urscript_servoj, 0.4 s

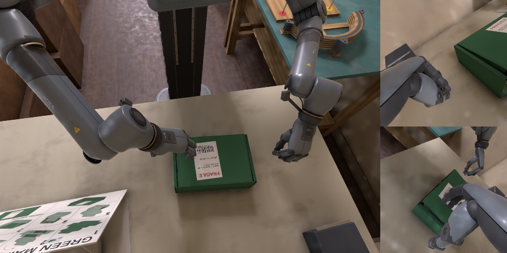R joints 76 65 -94 84 -51 53 103, 542 -153 936, 1 -14 -99, -4 99 -14, 77, tips 16 0 124, 28 94 124, 6 93 124, -17 93 121. L joints 17 43 -28 104 47 -57 23, 585 187 862, -8 -24 -97, -96 28 1, 0, tips 16 -41 123, 24 -51 125, 6 -51 124, -13 -51 121. Torso joints 691. Base. Camera 776 -147 1520, -45 10 -89, 20 98 1
servoj([1.3310, 1.1396, -1.6466, 1.4668, -0.8986, 0.9319, 1.8053]) # right
rq_move(50) # right
set_thumb([0.016, 0.000, 0.124]) # right
set_index([0.028, 0.094, 0.124]) # right
set_middle([0.006, 0.093, 0.124]) # right
set_ring([-0.017, 0.093, 0.121]) # right
servoj([0.2928, 0.7539, -0.4840, 1.8153, 0.8152, -0.9969, 0.4058]) # left
rq_move(255) # left
set_thumb([0.016, -0.041, 0.123]) # left
set_index([0.024, -0.051, 0.125]) # left
set_middle([0.006, -0.051, 0.124]) # left
set_ring([-0.013, -0.051, 0.121]) # left
set_torso([0.691])
set_base([0.000, 0.000, 0.0000])

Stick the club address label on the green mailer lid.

servoj([1.3313, 1.1387, -1.6469, 1.4660, -0.8987, 0.9321, 1.8056]) # right
set_thumb([0.017, 0.000, 0.124]) # right
set_middle([0.006, 0.094, 0.124]) # right
set_ring([-0.017, 0.094, 0.121]) # right
servoj([0.3000, 0.7400, -0.4998, 1.7384, 0.8584, -0.9406, 0.3236]) # left
set_thumb([0.018, -0.044, 0.122]) # left
set_index([0.024, -0.048, 0.124]) # left
set_middle([0.006, -0.050, 0.124]) # left
set_base([0.000, 0.000, -0.0003])
